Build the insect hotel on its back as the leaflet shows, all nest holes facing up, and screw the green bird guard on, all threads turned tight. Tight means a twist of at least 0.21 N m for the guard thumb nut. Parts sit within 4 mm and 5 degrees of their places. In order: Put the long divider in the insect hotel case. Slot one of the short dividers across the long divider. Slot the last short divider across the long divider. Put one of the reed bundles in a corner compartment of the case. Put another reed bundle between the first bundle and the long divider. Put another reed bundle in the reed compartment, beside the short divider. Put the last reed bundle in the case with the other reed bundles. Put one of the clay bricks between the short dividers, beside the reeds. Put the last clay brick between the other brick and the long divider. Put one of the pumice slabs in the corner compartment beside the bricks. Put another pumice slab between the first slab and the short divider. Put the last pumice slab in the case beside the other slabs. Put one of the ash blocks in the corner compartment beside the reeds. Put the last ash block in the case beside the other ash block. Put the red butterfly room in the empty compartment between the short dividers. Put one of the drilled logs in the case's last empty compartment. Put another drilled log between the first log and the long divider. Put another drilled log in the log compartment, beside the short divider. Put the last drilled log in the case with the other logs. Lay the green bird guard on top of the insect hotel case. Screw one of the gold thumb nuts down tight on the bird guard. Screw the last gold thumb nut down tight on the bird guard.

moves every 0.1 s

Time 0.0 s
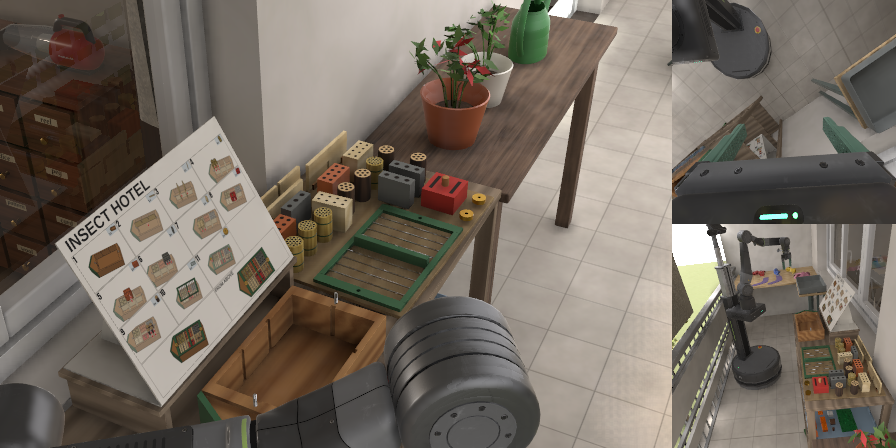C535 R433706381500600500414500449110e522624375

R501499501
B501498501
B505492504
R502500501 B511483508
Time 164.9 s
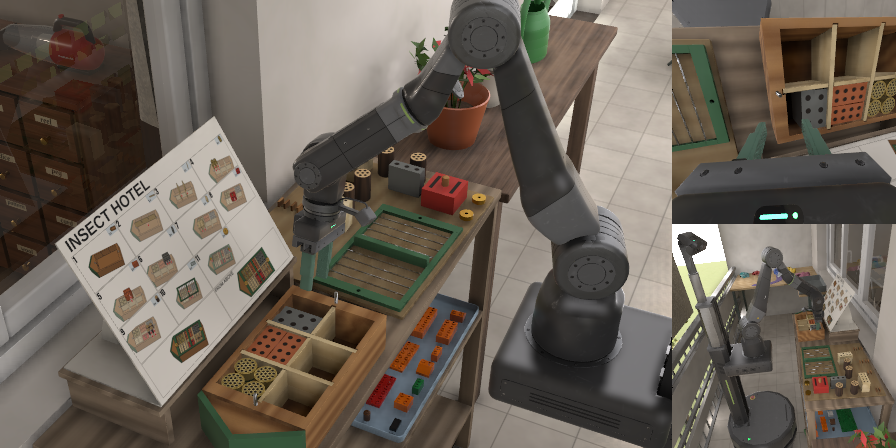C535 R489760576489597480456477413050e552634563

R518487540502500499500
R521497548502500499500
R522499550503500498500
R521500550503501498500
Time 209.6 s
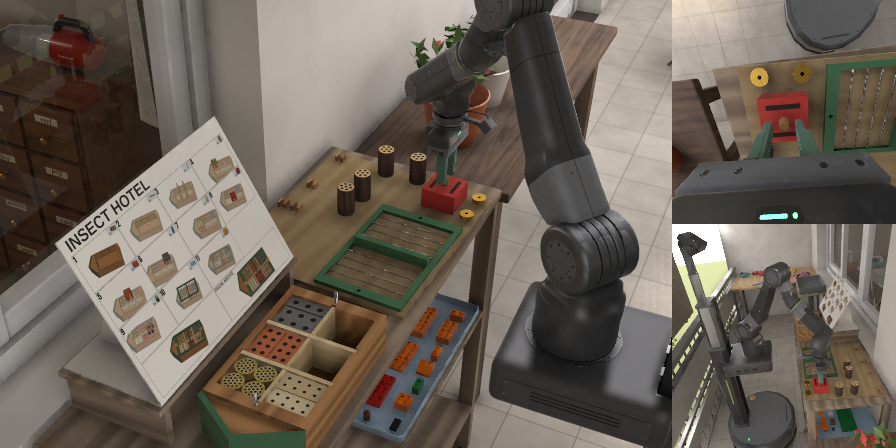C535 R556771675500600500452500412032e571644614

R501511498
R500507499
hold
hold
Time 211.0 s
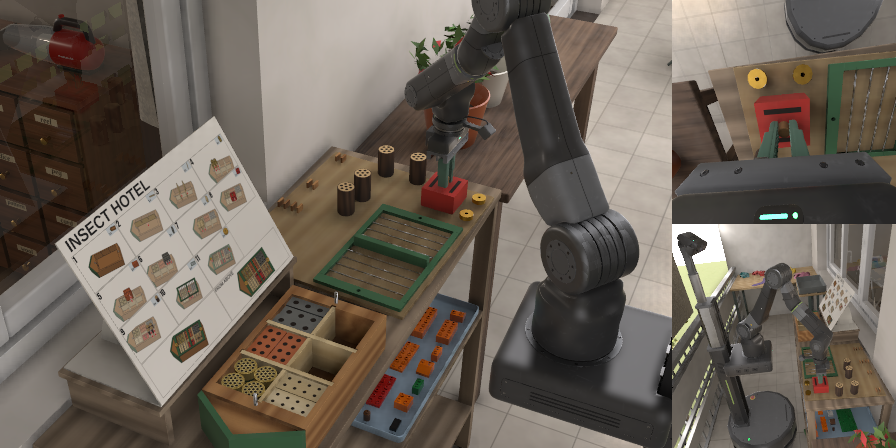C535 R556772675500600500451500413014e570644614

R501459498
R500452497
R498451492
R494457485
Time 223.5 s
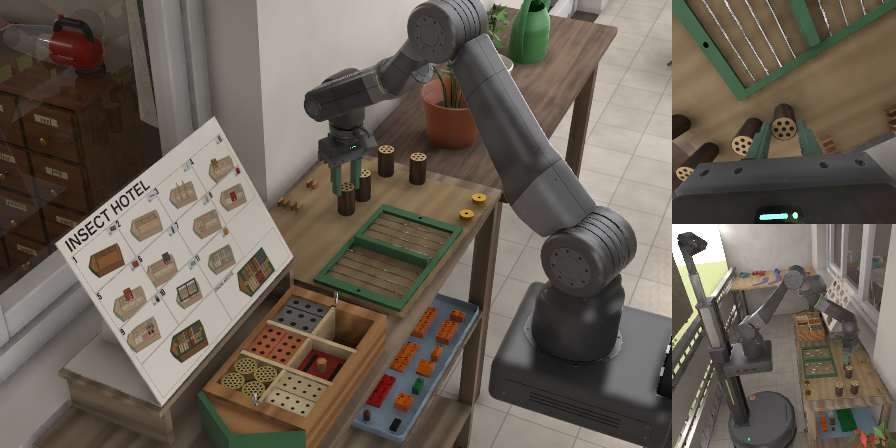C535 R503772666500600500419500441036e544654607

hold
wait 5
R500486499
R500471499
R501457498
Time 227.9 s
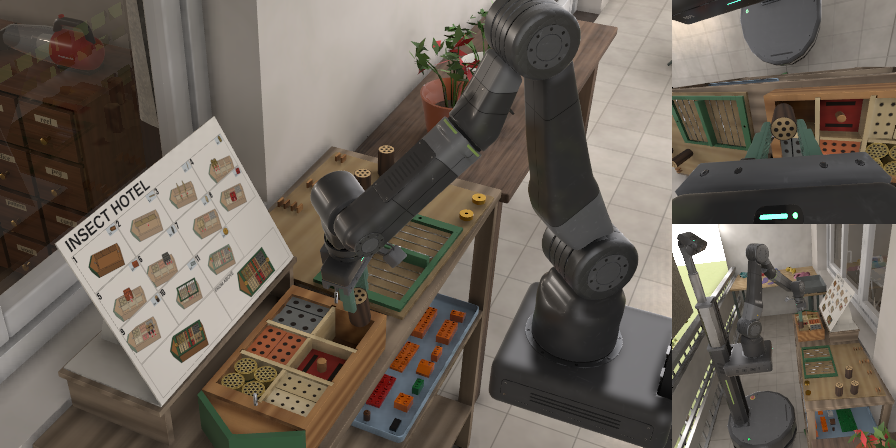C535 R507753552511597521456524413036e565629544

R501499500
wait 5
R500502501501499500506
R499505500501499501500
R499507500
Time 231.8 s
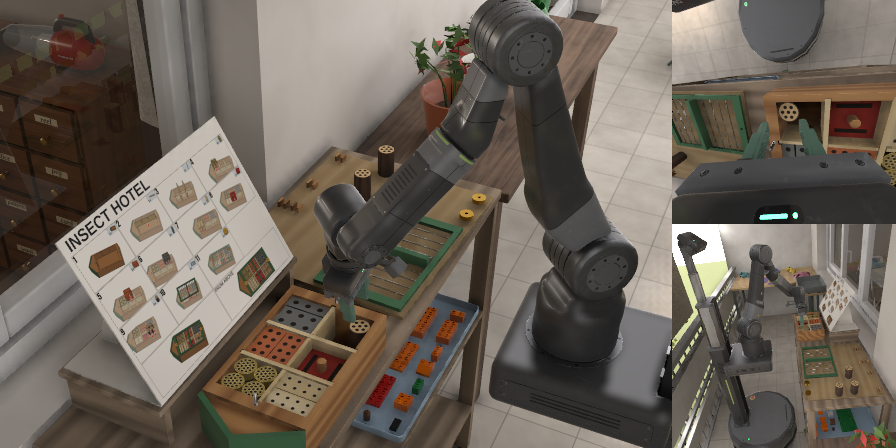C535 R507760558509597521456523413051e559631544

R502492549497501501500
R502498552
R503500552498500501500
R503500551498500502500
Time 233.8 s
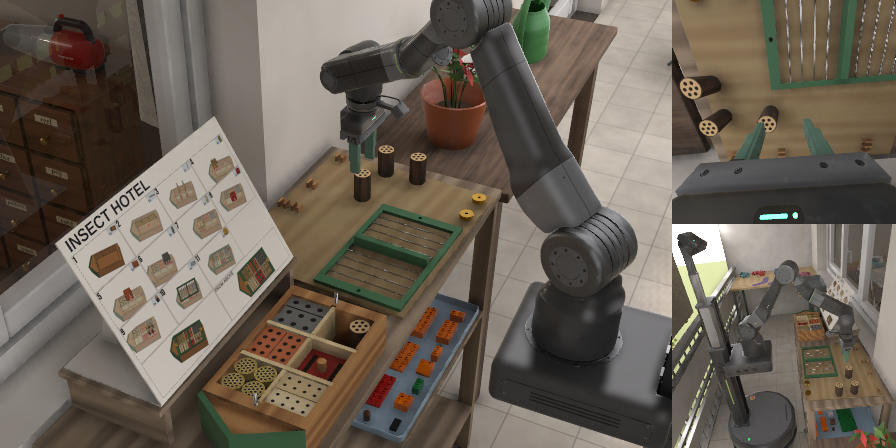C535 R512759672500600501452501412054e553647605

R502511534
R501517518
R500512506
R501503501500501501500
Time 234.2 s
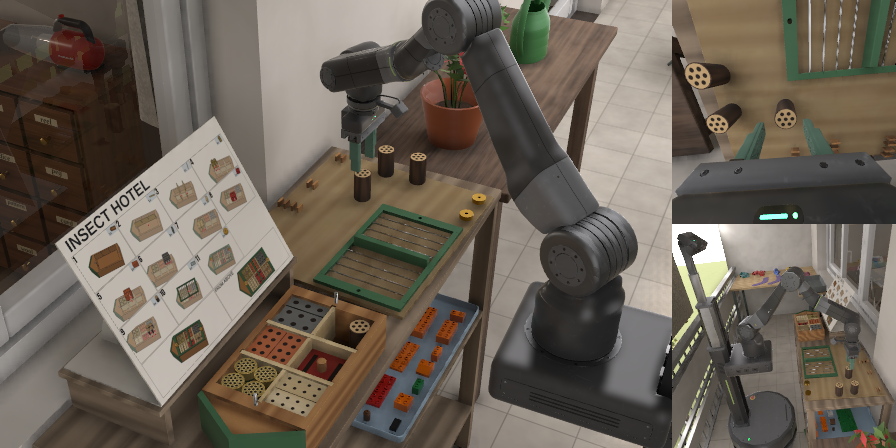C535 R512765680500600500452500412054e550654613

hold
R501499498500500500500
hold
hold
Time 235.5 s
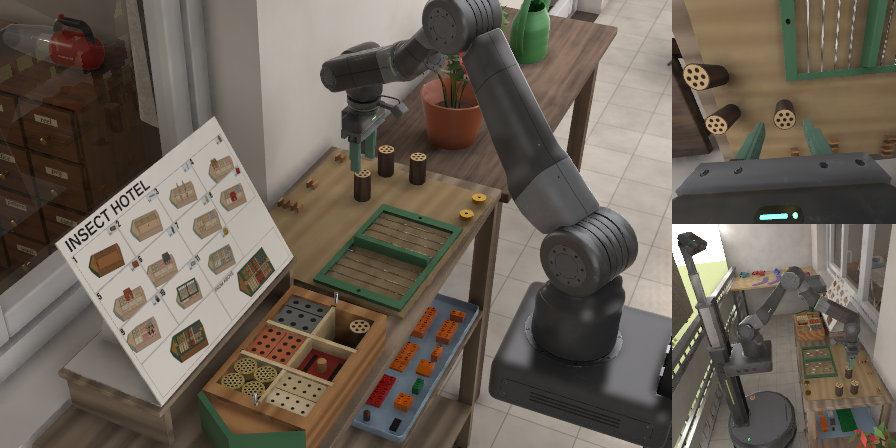C535 R512765679500600500451500413054e551654613

hold
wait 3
R501507499
R500516498
R500518498
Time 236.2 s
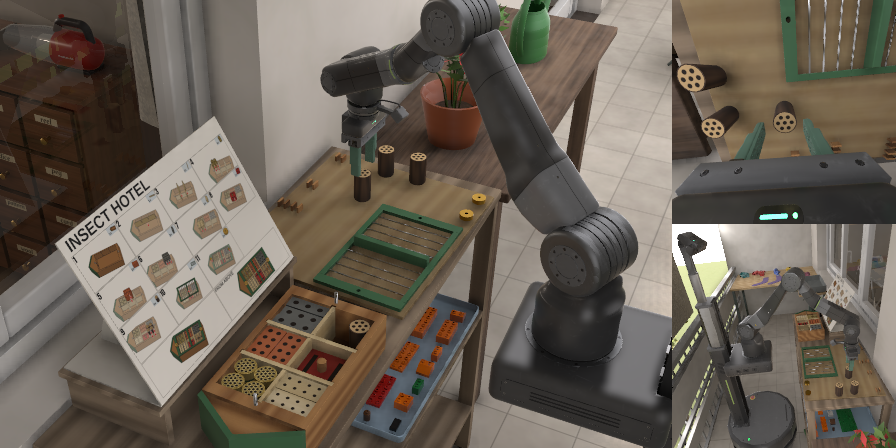C535 R513767679500600500451500413054e550655614

R500514499
R501507499
hold
hold
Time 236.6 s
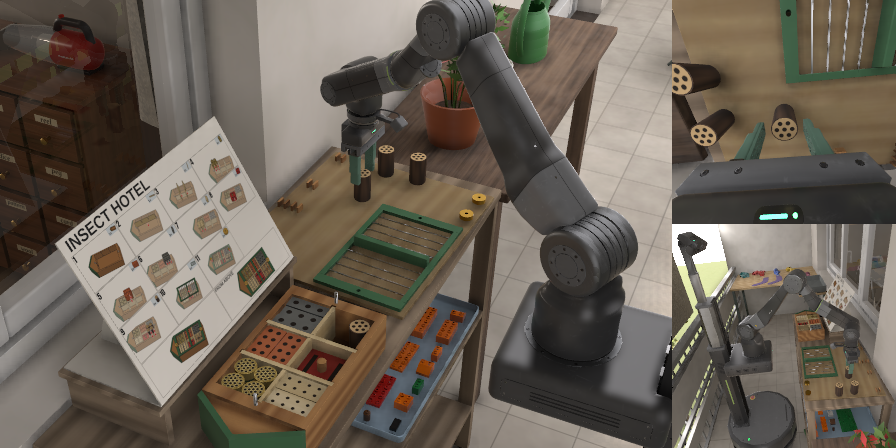C535 R512772679500600500451500413054e548657615

R500499499501500500460
R500499499501500500460
R500499499500500500460
hold
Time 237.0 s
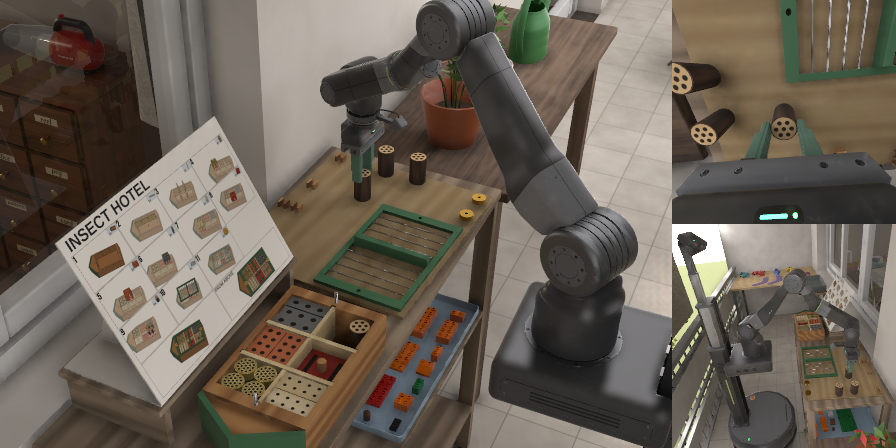C535 R512772679500600500451500413036e548657615

R501499499500500500463
hold
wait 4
R500486498
R500472498
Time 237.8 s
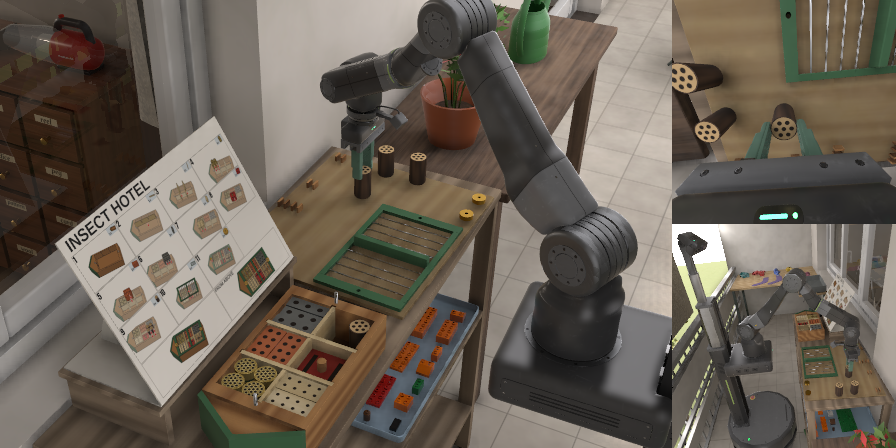C535 R512768679500600500451500413036e549656614

R501459499
R501452498
R500451490
R498457480501500499500
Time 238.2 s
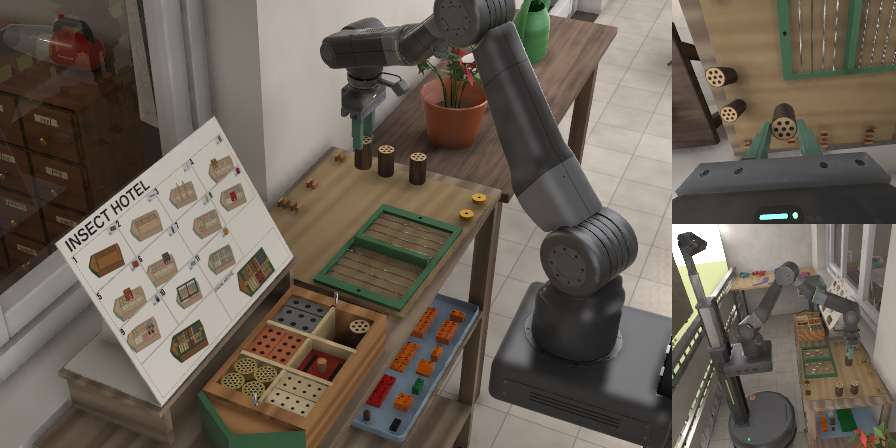C535 R512751678500600500451500413036e554648608

R496473466502500499500
R495490453502499499500
R495498448502499499500
R495499448502499499500
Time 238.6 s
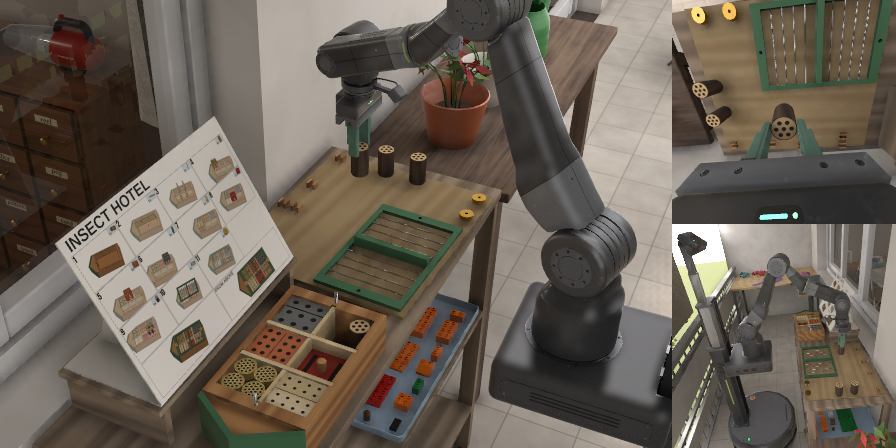C535 R510744657502600504452505412036e558639594

R496499448502500498500
R496499448502500498500
R495499448502499499500
R495499448502499499500
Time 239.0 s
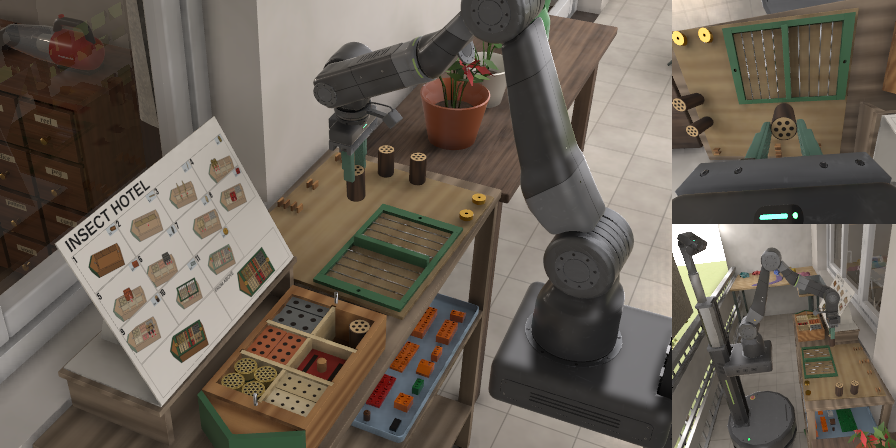C535 R508744637504600508453509412036e561633580

R495499448502500499500
R495499448502500499500
R496499448502499499500
R496500448502499499500
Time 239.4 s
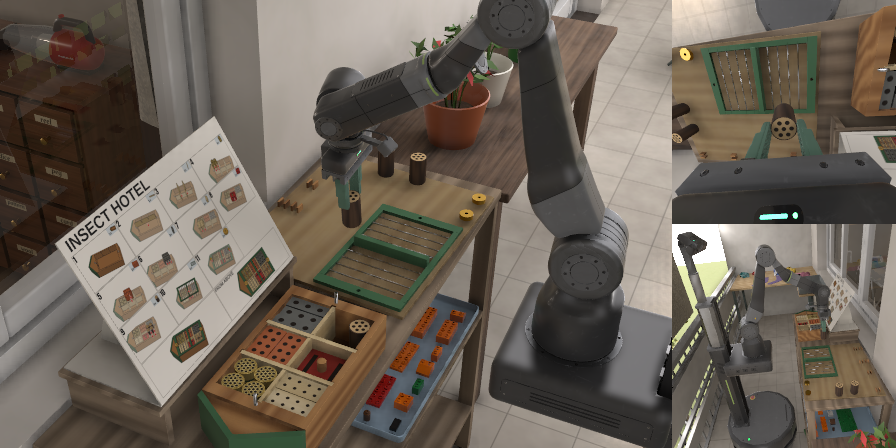C535 R505744611506599512454514412036e564630569

R495499449502500499500
R495499449502500498500
R496499449502499498500
R495500449502499499500
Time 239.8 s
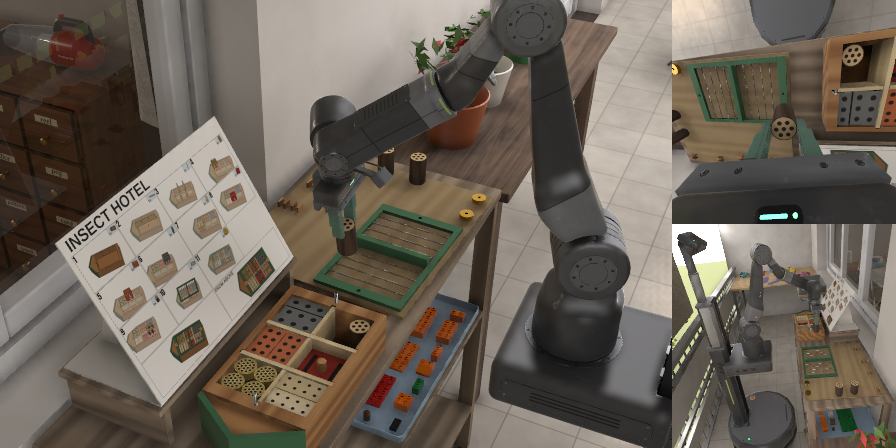C535 R502744589508598517455518413036e566628559

R496500449502500499500
R496500449502500499500
R495499449502499499500
R495500451501499499500
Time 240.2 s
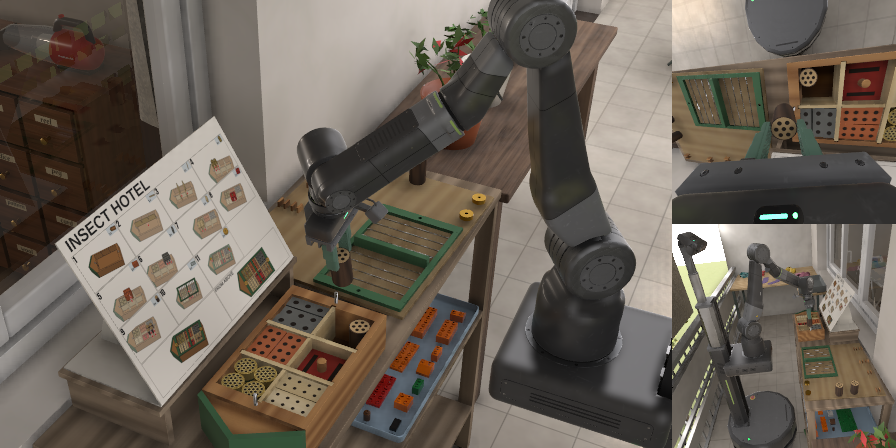C535 R500744566510597521456523413036e566628551

R496507462501500499500
R498515476
R499519489
R500518497
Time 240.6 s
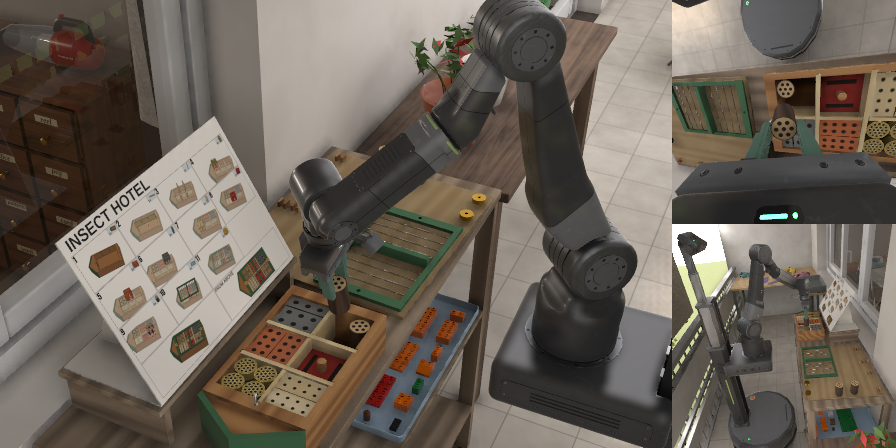C535 R498750557511597522456524414036e561631545

R501511501
R501503501
hold
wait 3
R501500502
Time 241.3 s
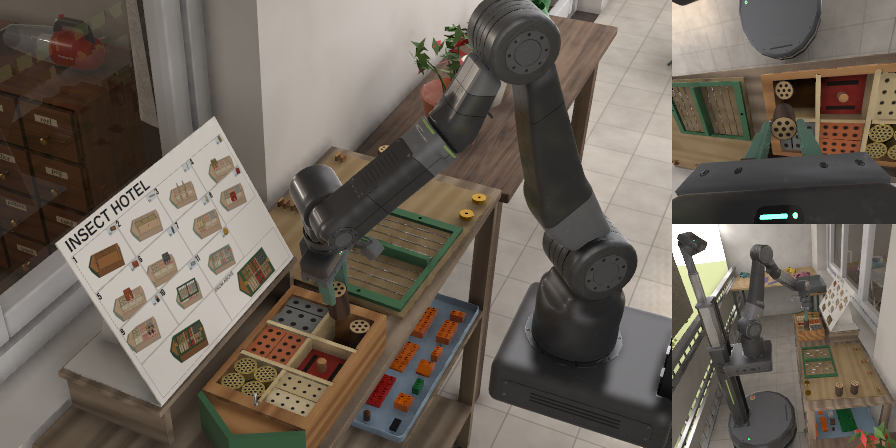C535 R498752557510597521456524413036e559631545

hold
hold
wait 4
R500501499500500500506
R500503498
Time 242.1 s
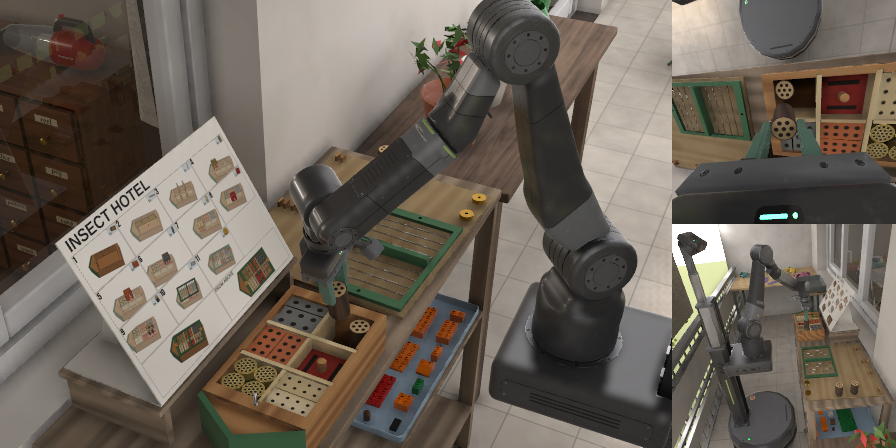C535 R498753557510597521456524413036e558632545

R500506499
R501507500
R501509501
R501512501
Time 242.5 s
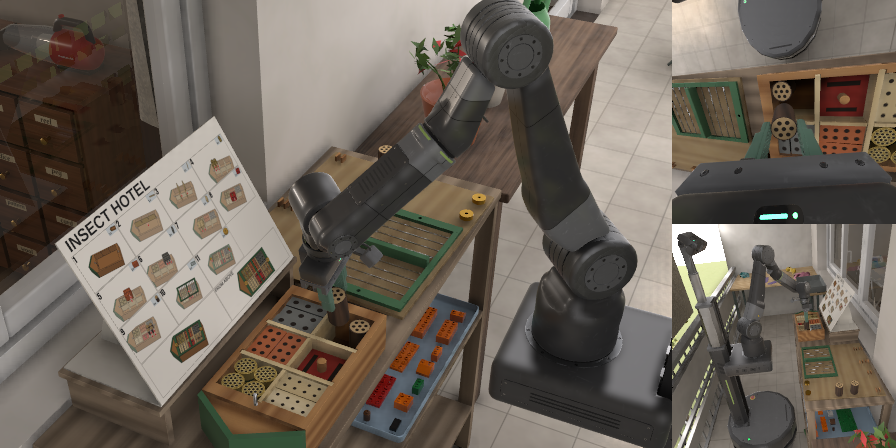C535 R498756557511597521456524413036e556633544

R501519501
R501524501
R501526501
R501524500
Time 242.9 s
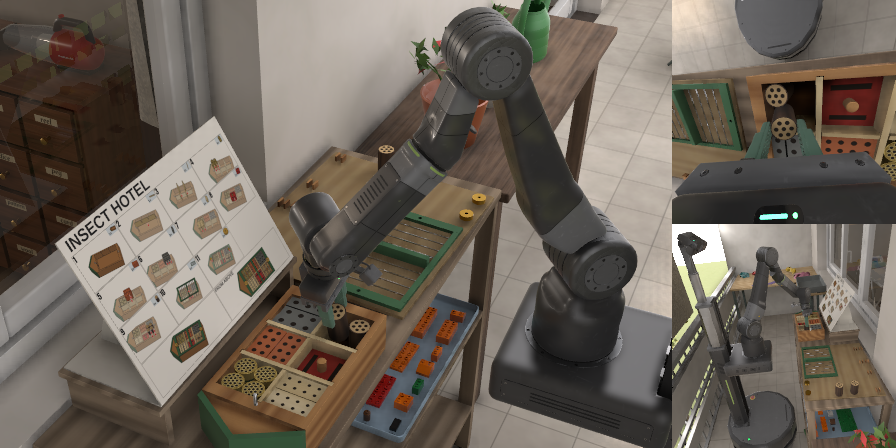C535 R498766557511597521456524414036e549637542

R501517500
R501510501
R502504501
hold
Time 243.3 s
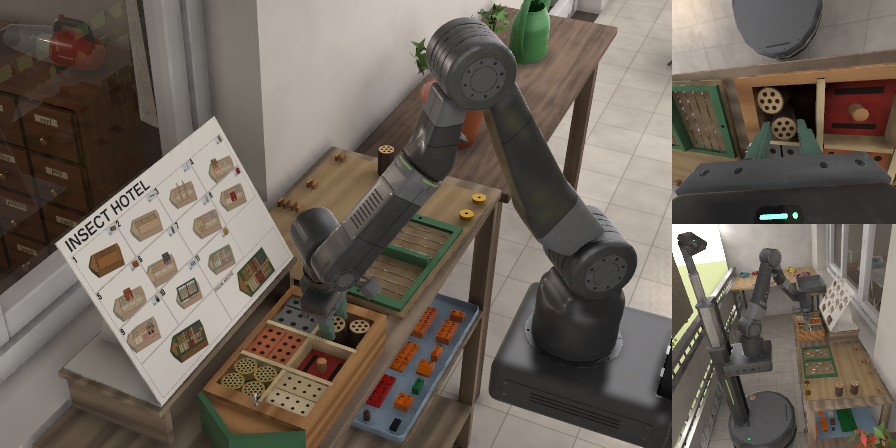C535 R498772557511597521456524413036e545639541

R501499500
hold
R501499500500500500510
R501499501500500500506
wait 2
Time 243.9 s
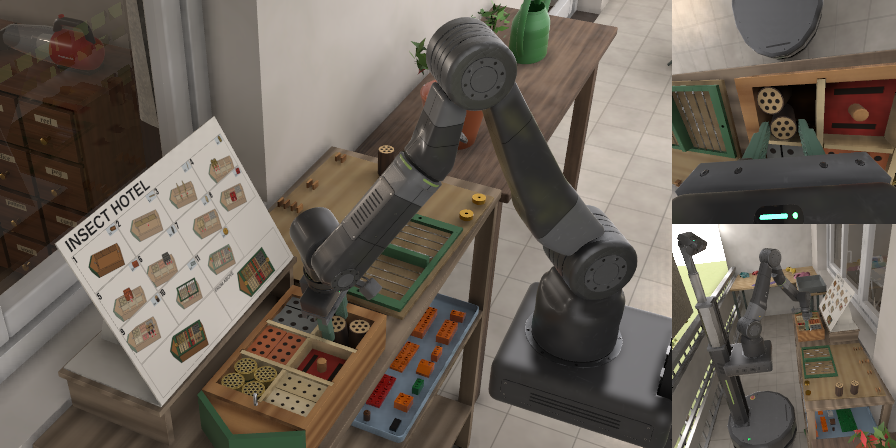C535 R498772557511597521456524413046e545639542

R501499500
R501496500
R501492500
R501490500
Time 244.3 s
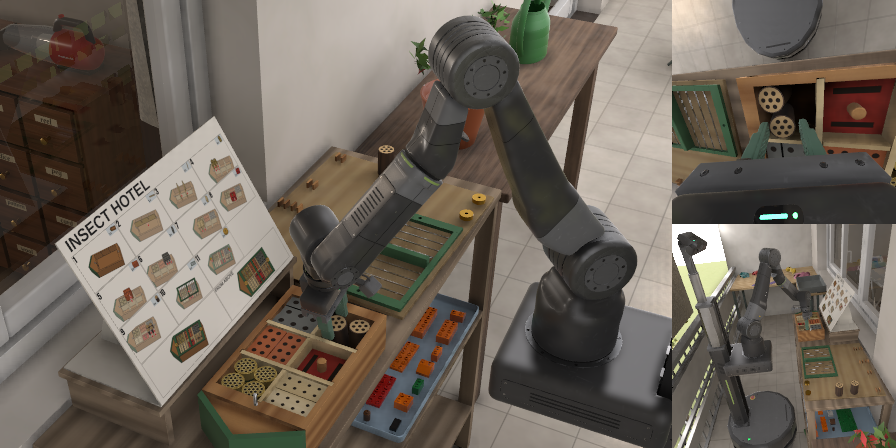C535 R498770557510597521456524413042e546638542

R502491501
R501494501
hold
hold
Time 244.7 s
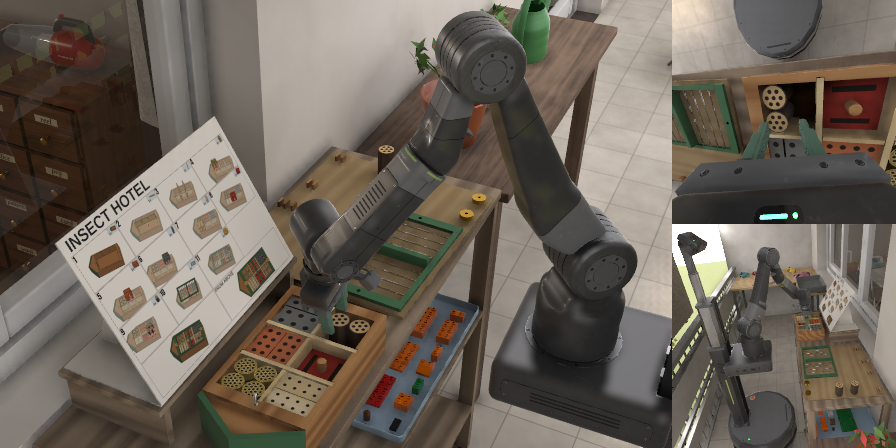C535 R498768557511597521456524413042e548637542

hold
R501487501
R503476504500500500512
R508477519499502501500
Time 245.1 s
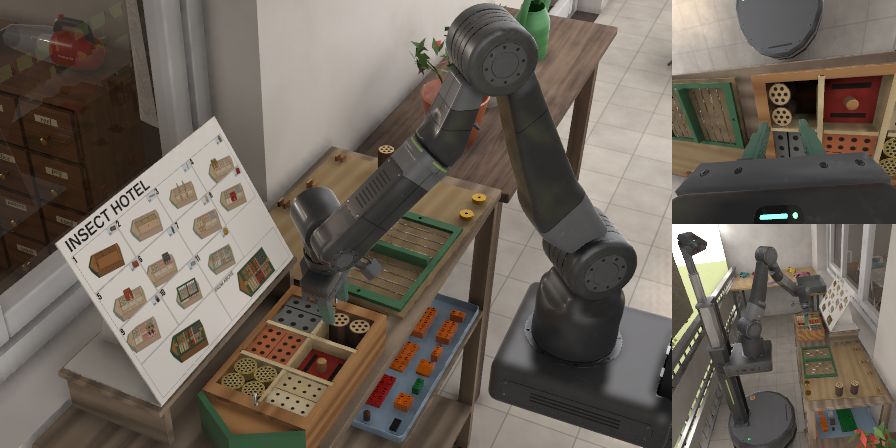C535 R498762557511597521456524413042e552635543

R512484535499504502500
R514492545499505502500
R516497548498505502500
R517499549498505502500
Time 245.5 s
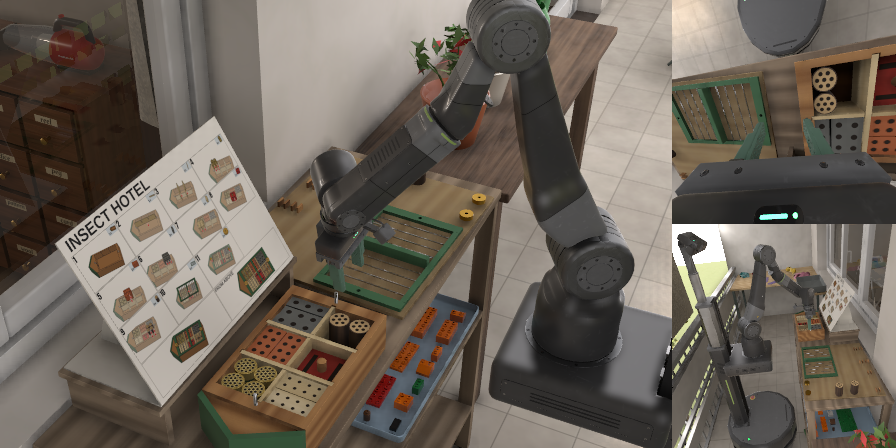C535 R505758578509598517449519416054e558631553

R516500548499505502500
R516500548499505502500
R516500548499505502500
R516500548499505502500
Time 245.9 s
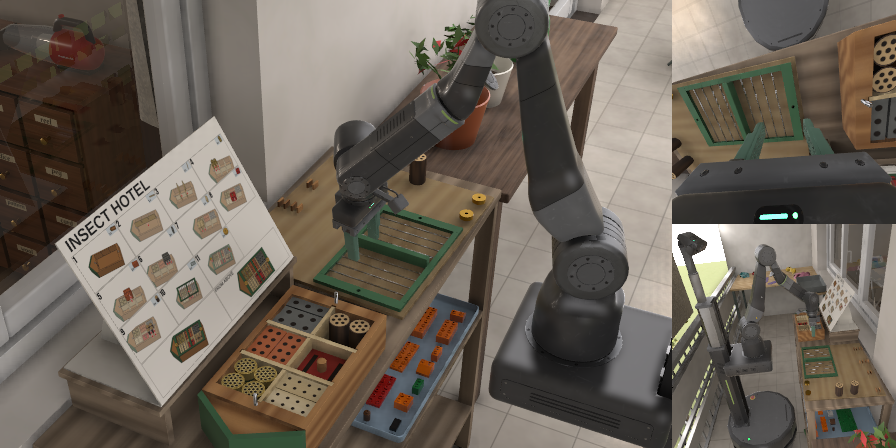C535 R512758599507599514442516420054e561630563

R516500548499505501500
R516499548499505501500
R515499548499505502500
R515500548499505502500
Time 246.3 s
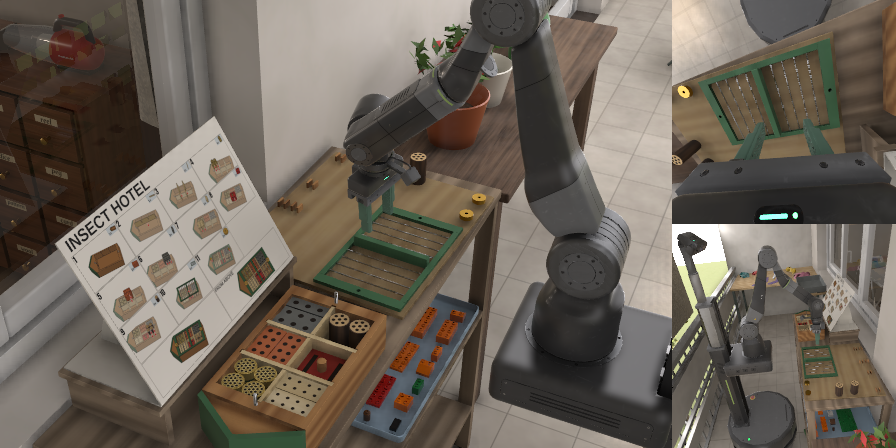C535 R519758620505599511435512425054e562631573

R516500548499505501500
R516500548499505501500
R515500548499505501500
R516499548499505501500
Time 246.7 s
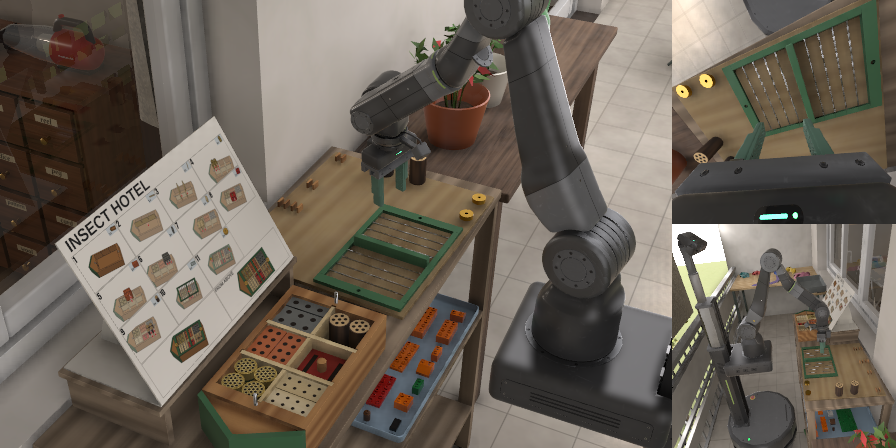C535 R526759642504600508430509430054e563633584

R516499547499505501500
R516499547499505502500
R516500547498505501500
R516500547498505501500
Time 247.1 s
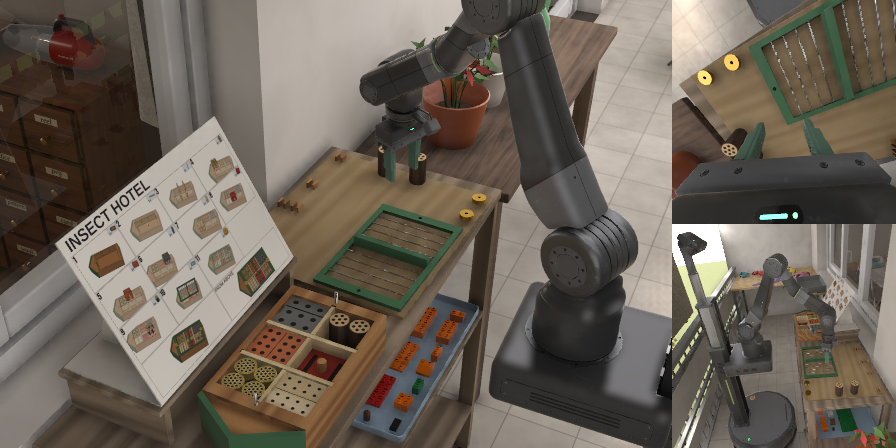C535 R533759663503600504424505435054e564638597

R515500547499505501500
R515499547499505501500
R516499547499505501500
R516500546499506501500
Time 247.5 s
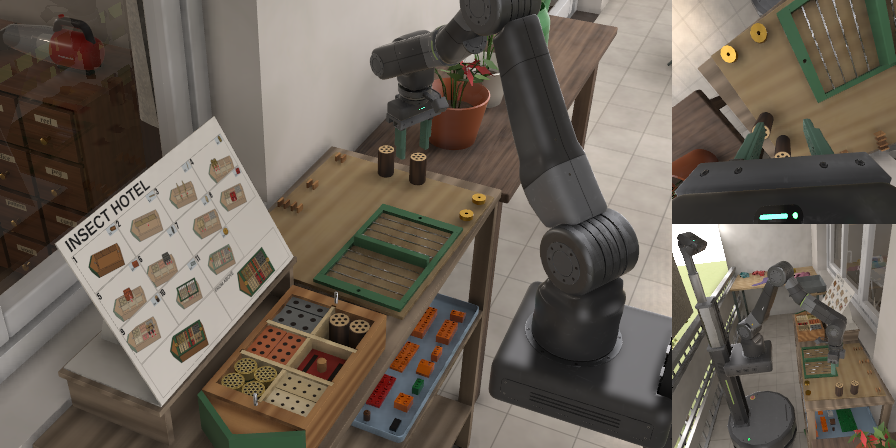C535 R540759684501600502419502441054e565645611

R515503543499505501500
R511511530499503501500
R506517516
R502512505500501500500
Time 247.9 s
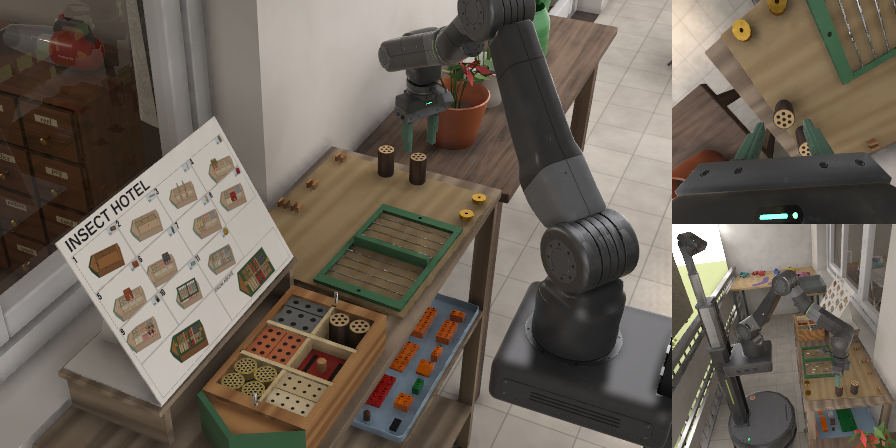C535 R544764696500600500417500445054e565653622

hold
hold
hold
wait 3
R500499497
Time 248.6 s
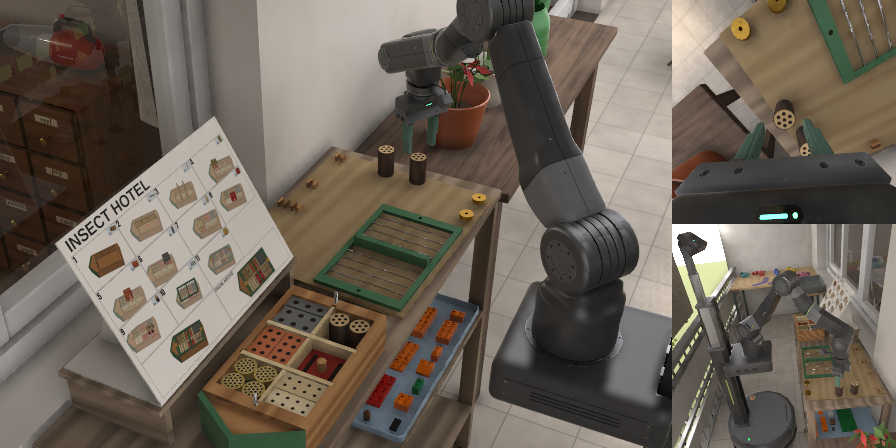C535 R544764696500600500417500445054e565653623

hold
hold
hold
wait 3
R501508500
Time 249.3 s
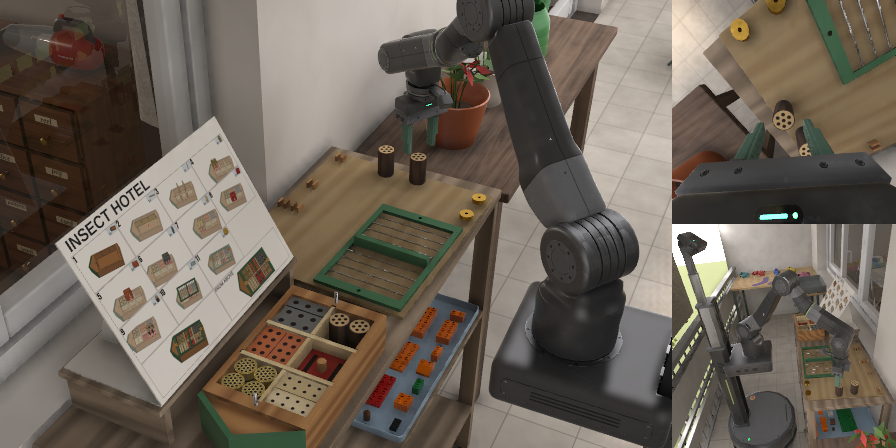C535 R544764696500600500417500445054e565653622

R500516500
R500518500
R500513499
R501507498
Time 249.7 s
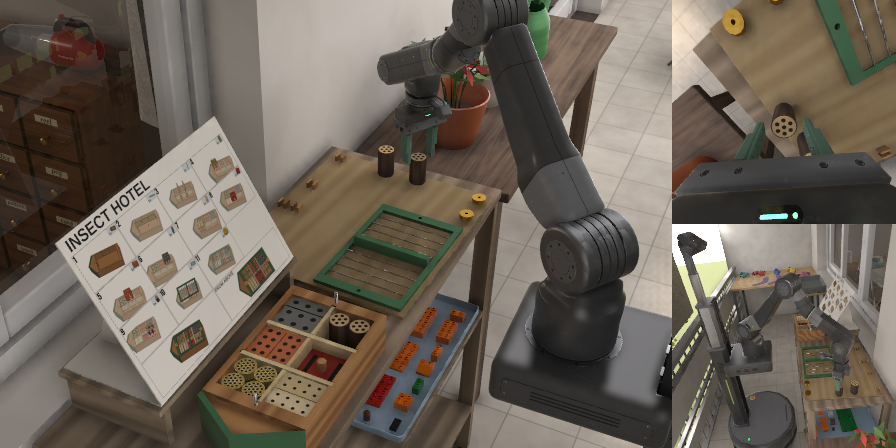C535 R544772696500600500417500445054e564656625

hold
hold
R500499499501500500460
R500499499501500500460
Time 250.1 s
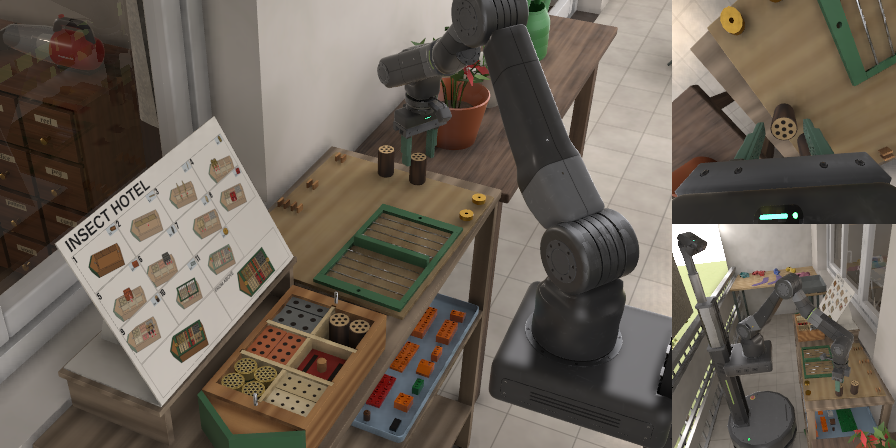C535 R543772696500600500417500445054e564657625

R501499499500500500460
R501499499
hold
R500499498500500500463
hold
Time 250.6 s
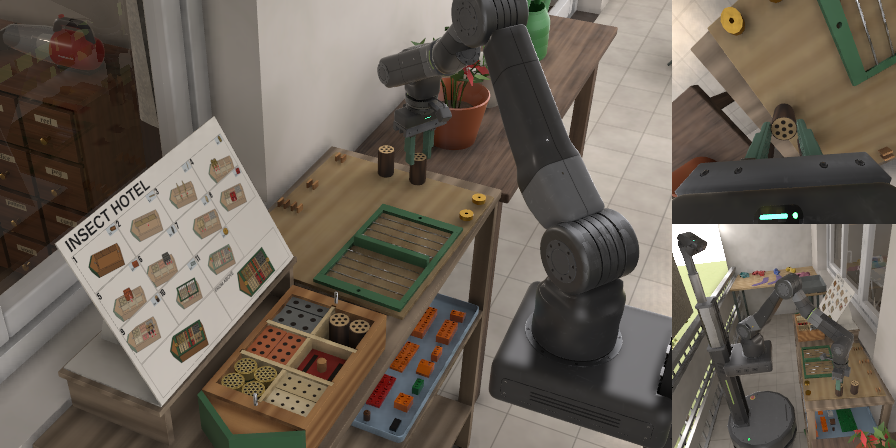C535 R544772696500600500417500445036e564657625

hold
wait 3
R501485499
R501470499
R501457499
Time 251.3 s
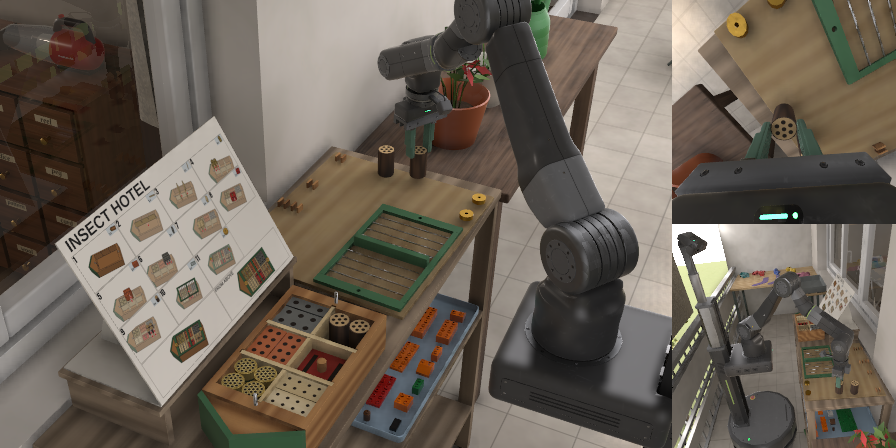C535 R544766696500600500417500445036e565654623

R500450497
R497451489500502500500
R494459477499505499500
R490475463499507498500
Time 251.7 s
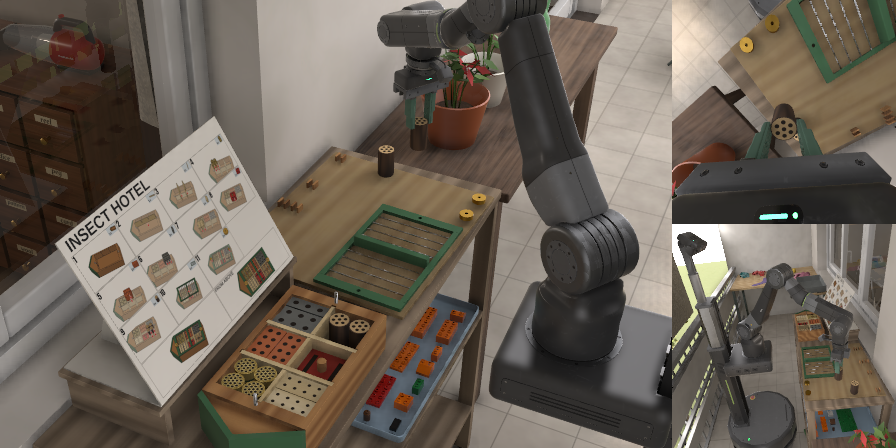C535 R542746691501600500415500448036e568645613

R487491452499509498500
R486498448499510498500
R487499447499511498500
R487499447499511498500
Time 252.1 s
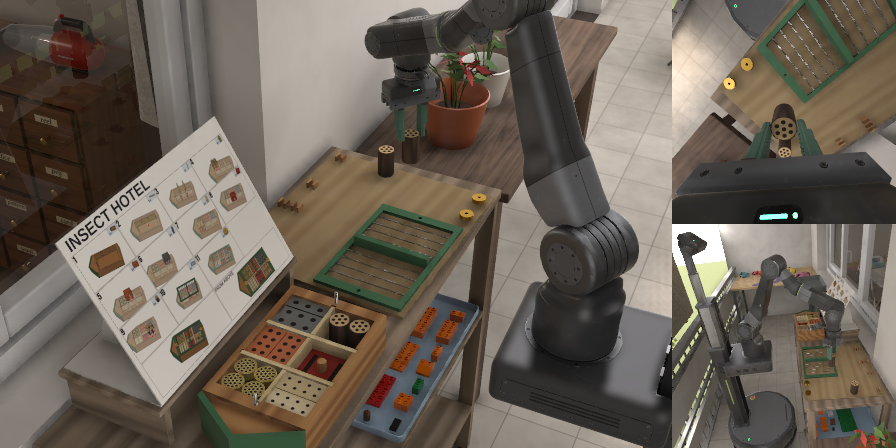C535 R536744670504600499408503462036e568637599

R486499447499510498500
R486499447499510498500
R486499447499511498500
R486499447499511498500
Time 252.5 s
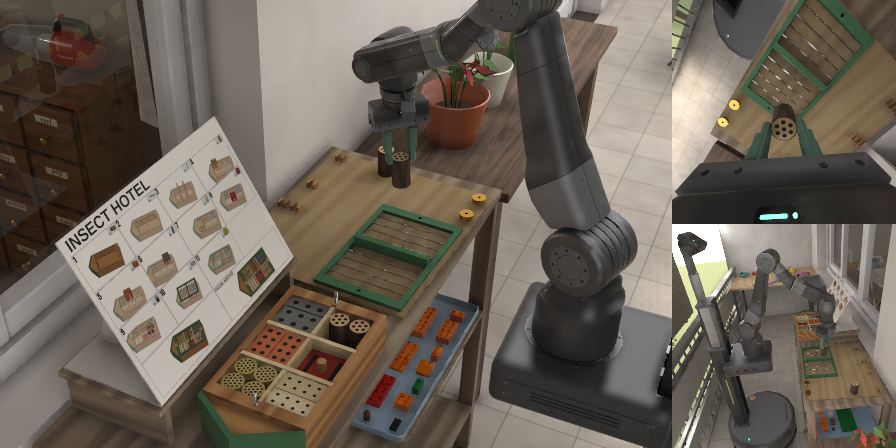C535 R529744647507600497403506477036e569632586

R486499447499510497500
R486499447499510497500
R486499447500511498500
R486499448500511498500
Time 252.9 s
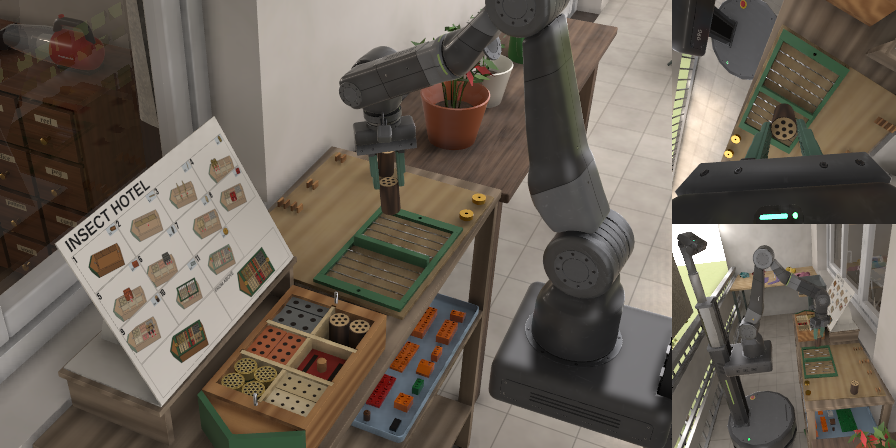C535 R524744626510599496401510491036e569629575

R486499448499510498500
R486499448499510498500
R486499448500510497500
R486499448500510497500
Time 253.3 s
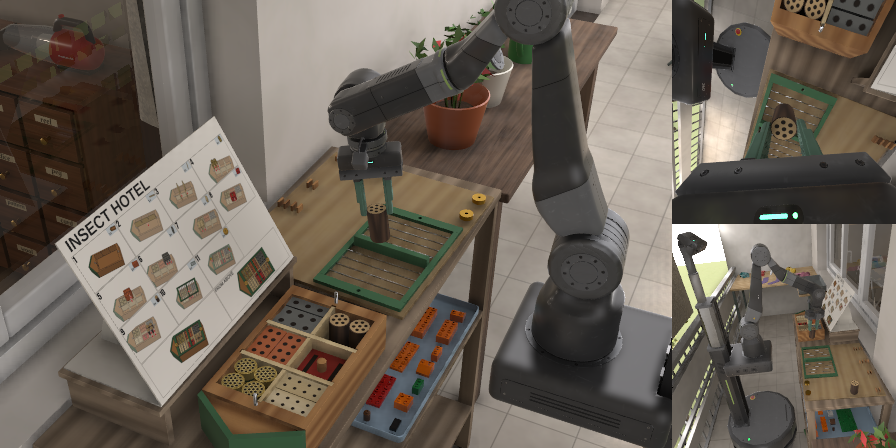C535 R516744601514599494401515509036e570627567

R485500448499511498500
R485500448499511498500
R486499447500510497500
R486499447500510497500
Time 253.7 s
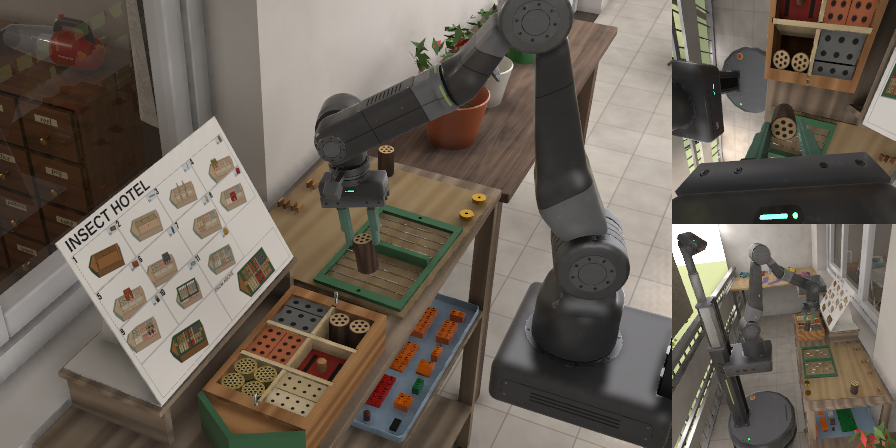C535 R510744578517598492405519525036e568628559

R485499448500511498500
R485499449500511497500
R486500450500510497500
R489507460500507498500
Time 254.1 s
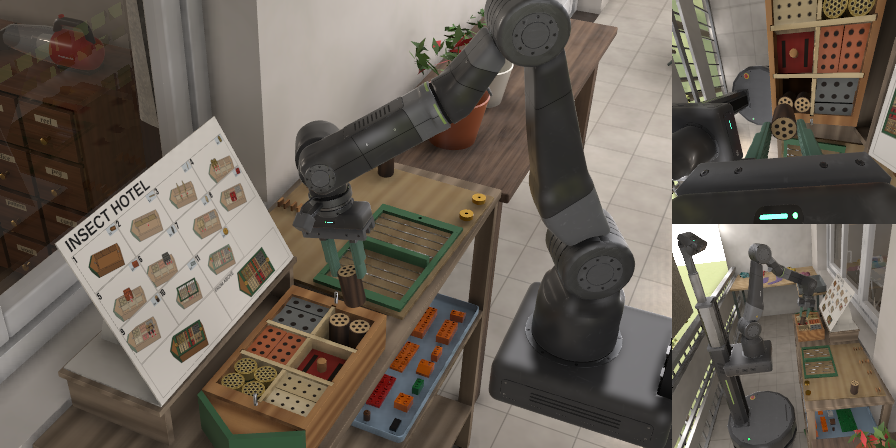C535 R503744555520597491411522540036e564629552

R492514473500505499500
R496518487
R499518497
R500512501
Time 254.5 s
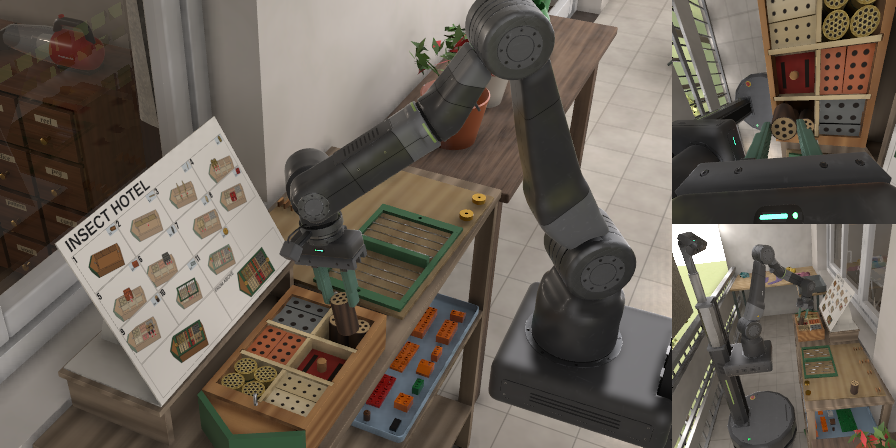C535 R501751548521597490413523544036e557632549

hold
hold
hold
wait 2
R502499502
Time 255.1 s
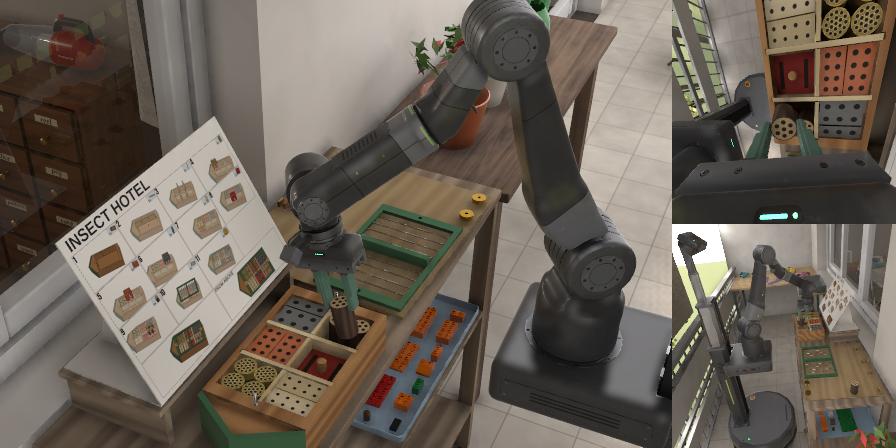C535 R501752548521597490413523544036e557632549

hold
hold
hold
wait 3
R501502501500500500506
